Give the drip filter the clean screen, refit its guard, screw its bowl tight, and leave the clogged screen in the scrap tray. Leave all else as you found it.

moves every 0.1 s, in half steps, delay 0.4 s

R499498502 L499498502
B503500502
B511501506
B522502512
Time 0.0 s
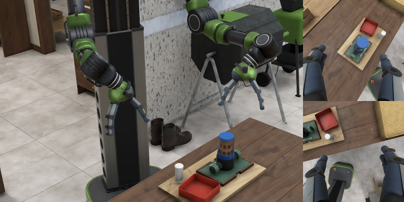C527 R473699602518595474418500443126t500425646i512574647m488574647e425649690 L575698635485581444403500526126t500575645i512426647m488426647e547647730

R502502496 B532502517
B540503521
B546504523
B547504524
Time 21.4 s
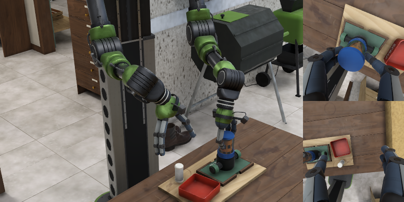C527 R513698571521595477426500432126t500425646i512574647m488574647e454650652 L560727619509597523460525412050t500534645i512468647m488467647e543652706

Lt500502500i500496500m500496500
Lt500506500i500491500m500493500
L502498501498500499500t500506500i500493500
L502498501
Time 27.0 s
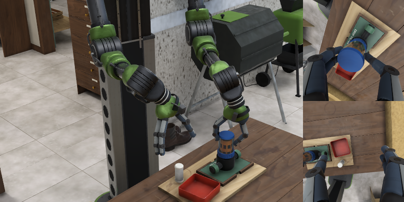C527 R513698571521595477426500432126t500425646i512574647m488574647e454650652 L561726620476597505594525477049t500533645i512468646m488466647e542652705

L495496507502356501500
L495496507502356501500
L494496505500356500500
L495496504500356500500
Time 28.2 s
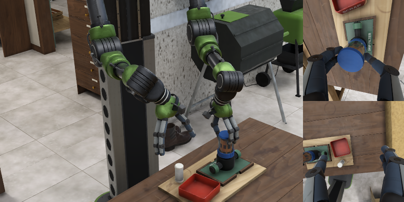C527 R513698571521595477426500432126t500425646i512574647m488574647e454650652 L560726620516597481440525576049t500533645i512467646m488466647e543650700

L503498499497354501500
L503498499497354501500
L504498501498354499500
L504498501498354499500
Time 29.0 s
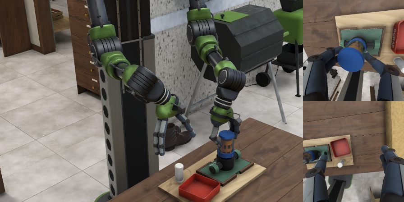C527 R513698571521595477426500432126t500425646i512574647m488574647e454650652 L560726619517597517428525435049t500533645i512468646m488466647e543652704

L501498503t500501500i500499500m500498500
Lt500502500i500497500m500497500
Lt500502500i500496500m500496500
Lt500506500i500492500m500494500
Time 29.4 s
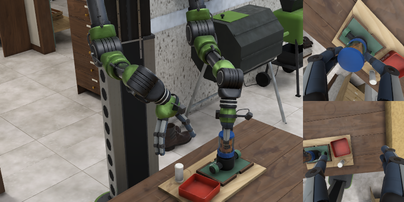C527 R513698571521595477426500432126t500425646i512574647m488574647e454650652 L561726619502597524488524404050t500534645i512468646m488466647e543653706

Lt500507501
hold
Lt500502500
hold
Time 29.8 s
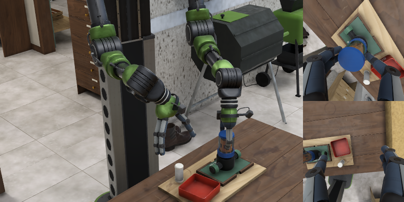C527 R513698572521595477426500432126t500425646i512574647m488574647e454650652 L561726619500597524498524403056t500537645i512465647m488463647e542653706

L502498501
L503498499
hold
L500498500
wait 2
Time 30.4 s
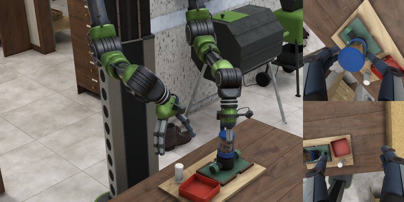C527 R513698572521595477426500432126t500425646i512574647m488574647e454650652 L561726619501597524498524403068t500543645i512458647m488459647e542653706

L498498503497530501500
L497498505494562501500
L495498507493592503500
L495498507491608503500
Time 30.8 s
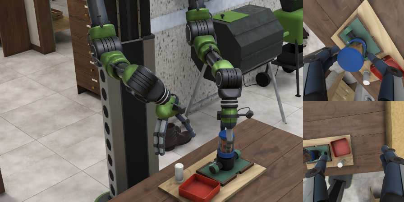C527 R513698571521595477426500432126t500425646i512574647m488574647e454650652 L561726619501597524498524403068t500543645i512458647m488459647e542652706

L497498505488618506500
L497498505488622511500
L499496504490622515500
L499496504490622518500
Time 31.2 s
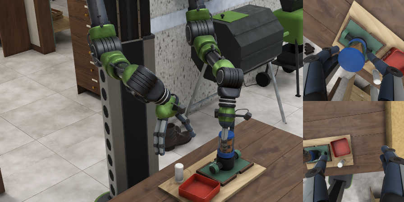C527 R513698571521595477426500432126t500425646i512574647m488574647e454650652 L561726619508598521465522409068t500543645i512458647m488459647e543653707

L501496503492620522500
L499498504495616521500
L501496503498596518500
L501496503500572514500t500496500i500504500m500504500
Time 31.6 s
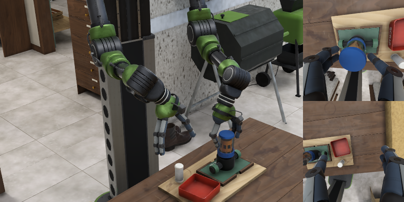C527 R513698572521595477426500432126t500425646i512574647m488574647e454650652 L560726620512599508414514451068t500543645i512458647m488459647e544653707

L501496503500544510500t500488500i500512500m500512500
Lt500488500i500512500
Lt500488500i500512500m500512500
Lt500495499i500503499m500503499
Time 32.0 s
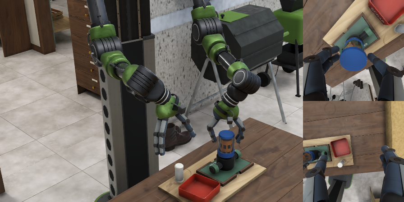C527 R513698571521595477426500432126t500425646i512574647m488574647e454650652 L560726620503600500401503510068t500543645i512458647m488459647e549648699

Lt500482495i500513496m500513496
Lt500469489i500523493m500523493
Lt500467487i500525492m500525492
Lt500466487i500528492m500528492
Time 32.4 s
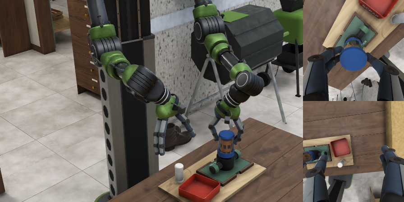C527 R513698571521595477426500432126t500425646i512574647m488574647e454650652 L560725620500600500403500524051t500535646i512467647m488468648e551646695

L499498502500490500500
L499498502500470500500m500528491
L500498500500440500500
L500498500500412500500
L500498500500392500500
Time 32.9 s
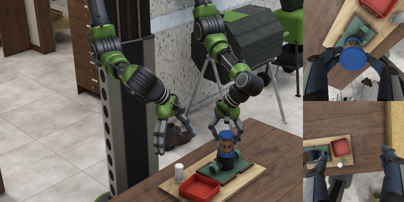C527 R513698571521595477426500432126t500425646i512574647m488574647e454650652 L560726620500600500403500524048t500533645i512467646m488468647e550646695

L500498500500382500500
L500498500497380501500
L501498498497378501500
L501498498497378501500
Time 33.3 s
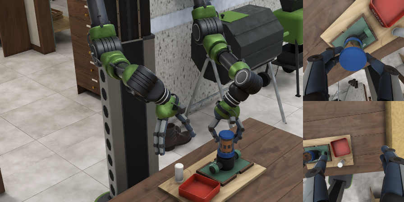C527 R513698572521595477426500432126t500425646i512574647m488574647e454650652 L560726620501600500401501490048t500533645i512467646m488468646e549649700

L501498498498378499500
L501498498498386499500
L501498498498400499500
L501494498497424501500
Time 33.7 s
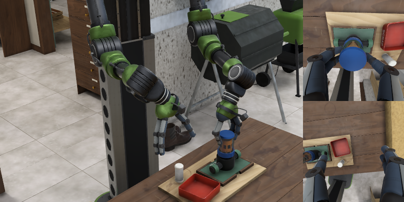C527 R513698572521595477426500432126t500425646i512574647m488574647e454649652 L560726619500600501430501429048t500533645i512467646m488468646e545654711

L500490500
L500490500498480499500
L500490500
hold
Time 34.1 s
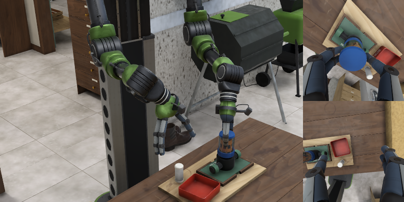C527 R513698572521595477426500432126t500425646i512574647m488574647e454649652 L561725619500600501485501401048t500532645i512467646m488468646e541657719

L498498503
hold
hold
hold
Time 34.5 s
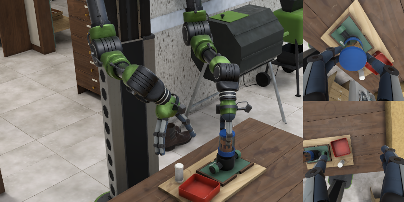C527 R513698571521595477426500432126t500425646i512574647m488574647e454649652 L561724619500600500499500400048t500532645i512467646m488468646e540657720

hold
hold
L498498503
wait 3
Rt500504500i500496500m500496500 L499492502500504500500
Rt500512500i500488500m500488500 L499482502500508500500
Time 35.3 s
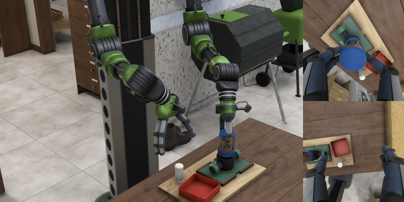C527 R513698572521595477426500432126t500425646i512574647m488574647e454649652 L560724619500600500499500400048t500532645i512467646m488468646e540657720

L499466502500518500500
R501498503t500511499i500490499m500490499 L499450502499526502500
R508502510500498500500t500511499i500489499m500489499 L501434503499536502500
R519506522498496499500t500511500i500489500m500489500 L499424504500540500500
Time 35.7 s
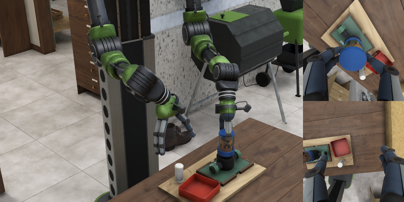C527 R513698572521595477426500432126t500428646i512571647m488571647e454649652 L560724619500600500498500400048t500532645i512467646m488468646e540657720

R538512543497494498500t500512500i500488500m500488500 L504424512500542500500
R555518562496490495500t500513500i500487500m500487500 L506430526500538500500
R571524580496486495500t500512500i500488500m500488500 L520452560500526500500
R583528591495484494500t500504500i500497500m500497500 L530474591
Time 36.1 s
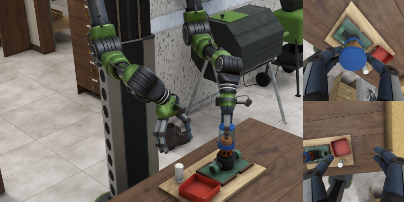C527 R514699572521595477427500432094t500444645i512555646m488555646e454649652 L560716619500600500482500402048t500532645i512467646m488468646e540657720

R588532597495484494500t500515498i500488499m500488499 L540490615
R590532598496484492500t500503500i500498500m500498500 L542496623
R590532598496484492500t500516498i500487499m500487499 L542498626
R590532598496482492500t500497501i500501501m500501501 L542500623
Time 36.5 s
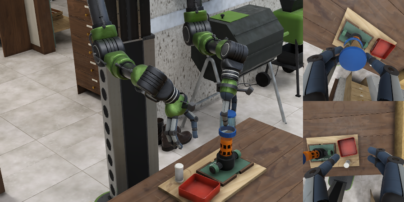C527 R523702582525594477431500428066t500458645i512541646m488541646e455652657 L562705624501600500464500407048t500532645i512467646m488468646e541658722

R588532597495482494500 L540500615
R588532594496482492500 L535500604
R583530591496484492500i500502500m500502500 L526498579
R576528584496486492500 L518498556
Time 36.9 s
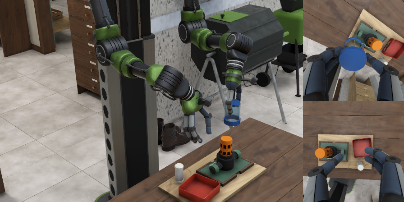C527 R538707598530592476438500422046t500469645i512533646m488533646e457654664 L569705644500600499463499407048t500532645i512467646m488468646e538660736

R558520564496490495500t500499500 L508498530
R540514544498492496500
R520506524
R508502513
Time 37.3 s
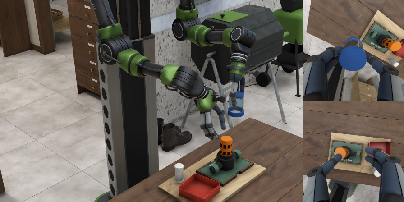C527 R553713613536590477446500416057t500463646i512536647m488536647e460654669 L575705660500600499463499407048t500532645i512467646m488468646e532660746

hold
hold
hold
R499498502
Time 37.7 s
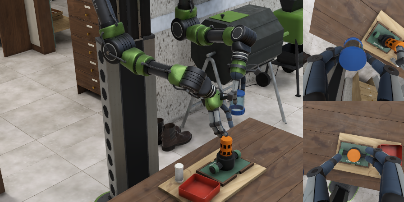C527 R560715620538590477449500414057t500462646i512537647m488537647e463654671 L576705663500600500463500407048t500532645i512467646m488468646e530660748

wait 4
R497498501
hold
hold
R496512499
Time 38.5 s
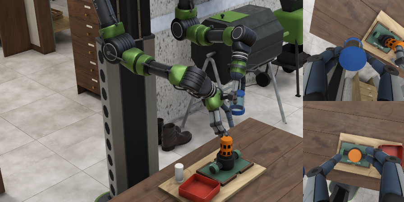C527 R561715620539589478450500414057t500462646i512537647m488537647e463654671 L576705662500600500463500407048t500532645i512467646m488468646e530660748

R494528501
R494548501
R494558501
R496556502
R496546502
R496528502
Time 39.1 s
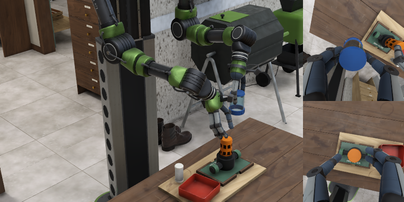C527 R560718620539589478450500414057t500462646i512537647m488537647e463654671 L576705663500600500463500407048t500532645i512467646m488468646e530660748

hold
hold
Rt500504500i500496500m500496500
Rt500512500i500488500m500488500
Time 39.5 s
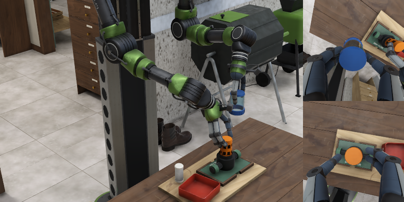C527 R560727620539589478450500414057t500462646i512537647m488537647e464653670 L576705662500600500463500407048t500532645i512467646m488468646e530660748

R500500500t500512500i500488500m500488500
Rt500512500i500488500m500488500
Rt500503499i500497499m500497499
Rt500506498i500496498m500496498
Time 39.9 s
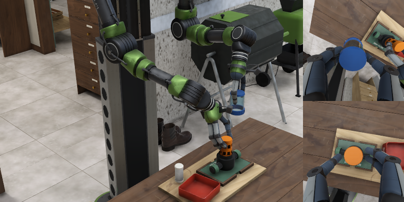C527 R560728620539589478450500414053t500464646i512535647m488535647e464653669 L576705663500600500463500407048t500532645i512467646m488468646e530660748

Rt500509497i500494498m500494498
hold
Ri500493498m500492498
hold
hold
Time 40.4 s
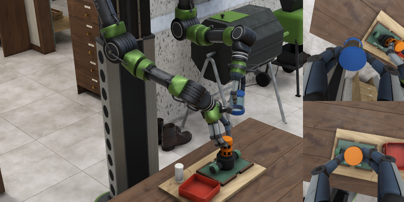C527 R560728620539589477450500414037t500472646i512526647m488527647e465653669 L576705662500600500463500407048t500532645i512467646m488468646e530660748

R496486502
R496472502
R497446501
R499422502
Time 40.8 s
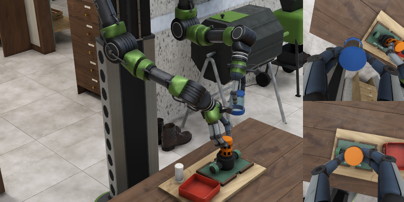C527 R560728620539589478450500414036t500473645i512526646m488526647e465653669 L576705662500600500463500407048t500532645i512467646m488468646e530660748

R498404503
R490400510
R466420532500496500500
R439448557500494500500
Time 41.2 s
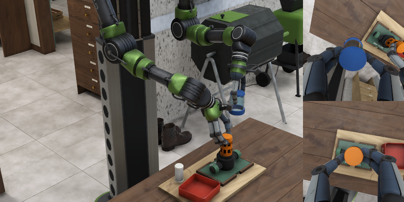C527 R560725620539589477450500414036t500473645i512526646m488526646e464653670 L576705662500600500463500407048t500532645i512467646m488468646e530660748

R417476579500492500500
R408494587500492500500
R407516589500492500500
R412538585500490500500
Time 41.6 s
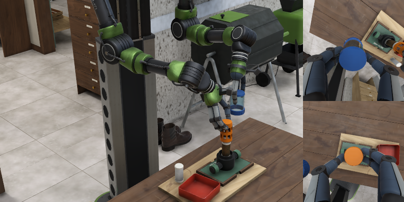C527 R559709621539589478450500413036t500473645i512526646m488526646e460655673 L576705662500600500463500407048t500532645i512467646m488468646e530660748

R429570568
R449596550
R470616530
R484624516
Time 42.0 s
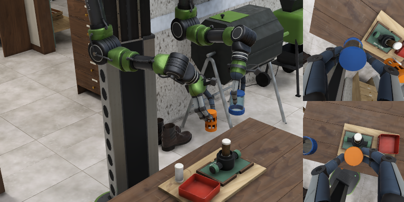C527 R545707635540589479454500411036t500473645i512526646m488526646e446659684 L576705663500600500463500407048t500532645i512467646m488468646e530660748

R493622507
R495612504
R496588502 Li500529491
R496566502
